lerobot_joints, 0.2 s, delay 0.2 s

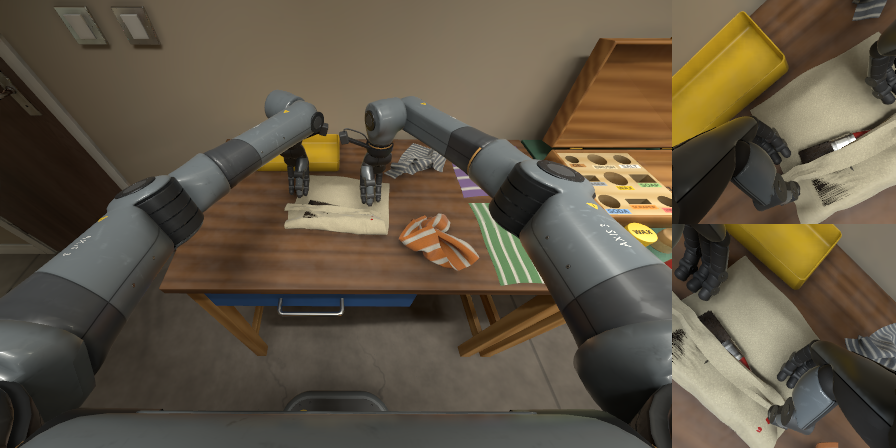R joints 72 29 -64 41 -102 86 -156, 618 -88 896, -64 -1 -77, 77 0 -64, 35, tips 17 21 123, 26 73 125, 6 73 125, -15 73 121. L joints 67 23 -55 53 68 -92 38, 644 100 900, -64 0 -77, -77 0 64, 35, tips 17 -21 123, 26 -72 125, 6 -72 125, -15 -73 121. Torso joints 667. Base. Head 0 52. Camera 125 0 1415, 62 0 -79, 0 -100 0
{"right_j1.pos": 71.8, "right_j2.pos": 29.0, "right_j3.pos": -64.1, "right_j4.pos": 41.4, "right_j5.pos": -101.6, "right_j6.pos": 85.8, "right_j7.pos": -155.7, "right_grip.pos": 36, "right_thumb_x.pos": 16.9, "right_thumb_y.pos": 21.1, "right_thumb_z.pos": 123.4, "right_index_x.pos": 25.9, "right_index_y.pos": 72.5, "right_index_z.pos": 124.9, "right_middle_x.pos": 5.6, "right_middle_y.pos": 72.7, "right_middle_z.pos": 124.7, "right_ring_x.pos": -14.9, "right_ring_y.pos": 72.6, "right_ring_z.pos": 120.8, "left_j1.pos": 67.4, "left_j2.pos": 23.4, "left_j3.pos": -54.7, "left_j4.pos": 53.2, "left_j5.pos": 67.7, "left_j6.pos": -91.6, "left_j7.pos": 37.5, "left_grip.pos": 36, "left_thumb_x.pos": 16.9, "left_thumb_y.pos": -21.0, "left_thumb_z.pos": 123.4, "left_index_x.pos": 25.8, "left_index_y.pos": -72.1, "left_index_z.pos": 124.8, "left_middle_x.pos": 5.6, "left_middle_y.pos": -72.5, "left_middle_z.pos": 124.7, "left_ring_x.pos": -14.9, "left_ring_y.pos": -72.6, "left_ring_z.pos": 121.2, "t1.pos": 667.4, "forward.pos": 0.0, "left.pos": 0.0, "turn_left.pos": 0.0, "pan.pos": 0.1, "tilt.pos": 52.0}

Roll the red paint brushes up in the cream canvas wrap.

{"right_j1.pos": 71.4, "right_j2.pos": 33.0, "right_j3.pos": -64.1, "right_j4.pos": 49.8, "right_j5.pos": -102.7, "right_j6.pos": 84.1, "right_j7.pos": -150.7, "right_grip.pos": 51, "right_thumb_x.pos": 16.9, "right_thumb_y.pos": 12.2, "right_thumb_z.pos": 123.4, "right_index_x.pos": 26.9, "right_index_y.pos": 81.6, "right_index_z.pos": 124.9, "right_middle_x.pos": 5.6, "right_middle_y.pos": 81.7, "right_middle_z.pos": 124.7, "right_ring_x.pos": -15.9, "right_ring_y.pos": 81.7, "right_ring_z.pos": 120.8, "left_j1.pos": 65.6, "left_j2.pos": 27.9, "left_j3.pos": -53.6, "left_j4.pos": 61.7, "left_j5.pos": 66.1, "left_j6.pos": -91.6, "left_j7.pos": 38.9, "left_grip.pos": 37, "left_thumb_x.pos": 17.0, "left_thumb_y.pos": -20.8, "left_thumb_z.pos": 123.4, "left_index_x.pos": 26.0, "left_index_y.pos": -72.0, "left_index_z.pos": 124.8, "left_middle_x.pos": 5.6, "left_middle_y.pos": -72.3, "left_middle_z.pos": 124.7, "left_ring_x.pos": -14.4, "left_ring_y.pos": -72.6, "left_ring_z.pos": 121.5, "t1.pos": 667.4, "forward.pos": 0.0, "left.pos": 0.0, "turn_left.pos": 0.0, "pan.pos": 0.2, "tilt.pos": 51.9}
